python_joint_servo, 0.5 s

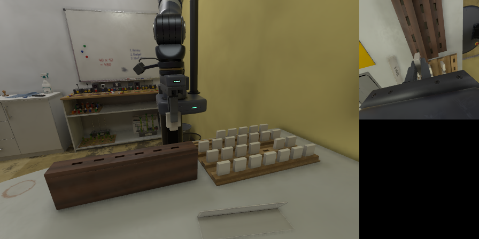R joints 10 45 71 0 64 -104, 578 -88 216, -1 0 -100, -100 -8 1, 12. Torso joints 534. Base. Camera 1018 -149 359, -93 17 -32, 19 98 -3
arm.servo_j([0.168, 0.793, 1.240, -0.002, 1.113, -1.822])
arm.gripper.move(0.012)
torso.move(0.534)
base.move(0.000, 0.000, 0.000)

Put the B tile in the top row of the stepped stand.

arm.servo_j([0.166, 0.882, 1.263, -0.002, 1.001, -1.820])
arm.gripper.move(0.000)
